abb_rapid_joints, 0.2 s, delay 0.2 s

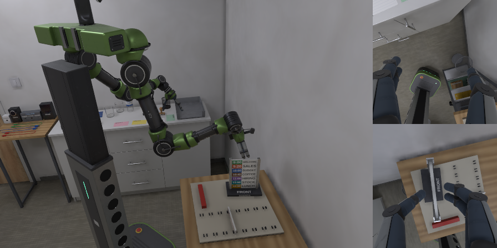R joints 47 6 106 33 -90 96, 447 -549 1064, 12 -31 -94, -81 -59 9, 36, tips 0 -27 146, 12 26 147, -12 26 147. L joints 6 36 54 40 -77 100, 714 221 1017, 7 -1 -100, 39 -92 3, 126, tips 0 75 145, 12 -74 147, -12 -74 147. Torso joints 816. Base. Camera -591 -1088 1870, 65 59 -47, 64 -76 -6
T_ROB_R: MoveAbsJ [46.9,6.1,105.9,32.8,-89.6,95.8], vmax, fine, tool0;
T_ROB_R: g_MoveTo 35.8;
T_ROB_R: Set_thumb [0.0,-26.8,145.5];
T_ROB_R: Set_index [11.5,26.1,146.7];
T_ROB_R: Set_middle [-11.5,26.0,146.6];
T_ROB_L: MoveAbsJ [6.5,35.8,54.4,40.1,-76.7,100.4], vmax, fine, tool0;
T_ROB_L: g_MoveTo 126.1;
T_ROB_L: Set_thumb [0.0,75.2,145.4];
T_ROB_L: Set_index [11.5,-74.1,146.5];
T_ROB_L: Set_middle [-11.5,-74.1,146.5];
Set_torso [815.6];
Set_base [0.0,0.0,0.0];

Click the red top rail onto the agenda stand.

T_ROB_R: MoveAbsJ [46.9,5.9,105.4,32.8,-89.1,95.4], vmax, fine, tool0;
T_ROB_R: g_MoveTo 36.1;
T_ROB_R: Set_thumb [0.0,-27.9,145.2];
T_ROB_R: Set_index [11.5,25.9,146.0];
T_ROB_R: Set_middle [-11.5,26.1,146.5];
T_ROB_L: MoveAbsJ [6.5,36.0,53.5,40.2,-76.2,99.9], vmax, fine, tool0;
Set_torso [826.1];
